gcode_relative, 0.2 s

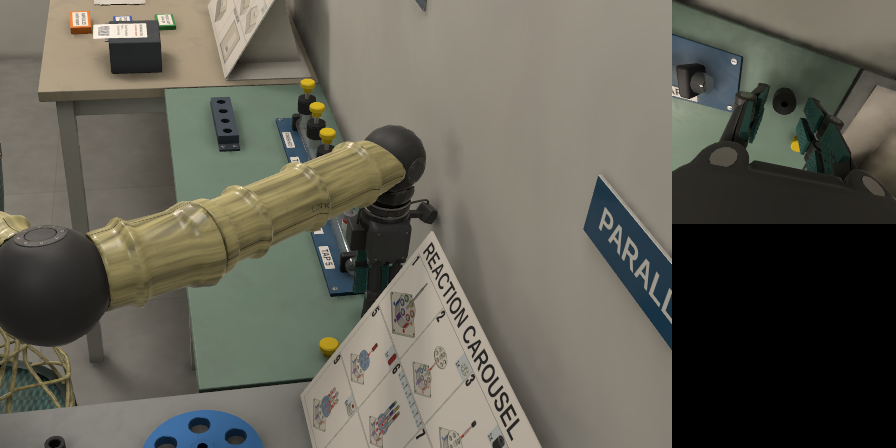R 796 -288 61, 0 1 -100, 14 -99 -1, 48. Camera 616 -1268 881, 9 81 -58, 100 -7 7

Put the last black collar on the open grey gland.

G91 G1 X0.3 Y-0.5 Z-7.6
